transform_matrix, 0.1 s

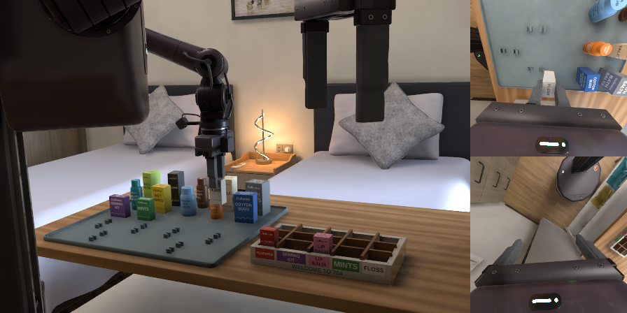R 290 -384 404, 0 0 -100, 0 100 0, 110. L 307 428 143, 1 1 -100, 64 77 1, 23. Base. Camera 105 -828 448, 19 96 -19, 98 -20 -4
right matrix: -1.000 0.000 -0.003 0.290 0.000 1.000 0.000 -0.384 0.003 0.000 -1.000 0.404; gripper: 0.110
left matrix: -0.768 0.641 0.005 0.307 0.641 0.768 0.006 0.428 0.000 0.008 -1.000 0.143; gripper: 0.023
base: 0.000 0.000 0.000

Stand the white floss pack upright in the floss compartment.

right matrix: -1.000 0.000 -0.002 0.290 0.000 1.000 0.001 -0.384 0.002 0.001 -1.000 0.404
left matrix: -0.767 0.641 0.007 0.340 0.641 0.767 0.005 0.386 -0.002 0.008 -1.000 0.144; gripper: 0.019
